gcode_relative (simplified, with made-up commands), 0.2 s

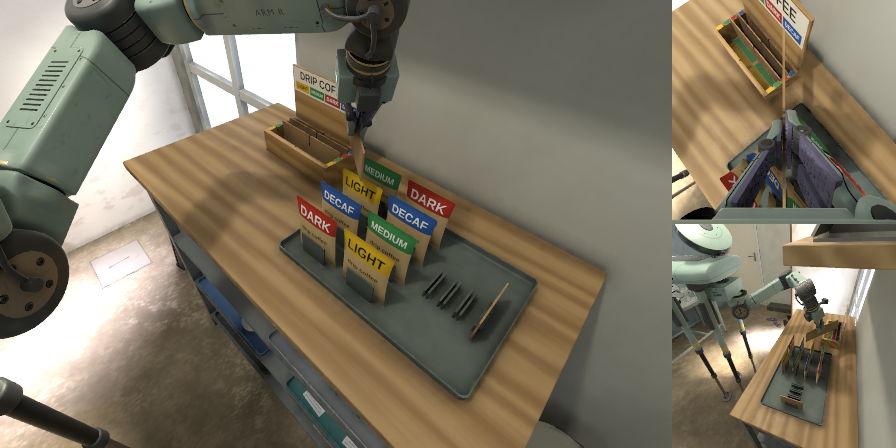R 739 -142 210, 33 28 -90, 65 -76 1, 2. Base. Camera 268 -412 502, 59 39 -71, 56 -83 2

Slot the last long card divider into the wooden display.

G91 G1 X16.8 Y36.9 Z-1.6 A-0.1 B0.1 C8.1 S0.0
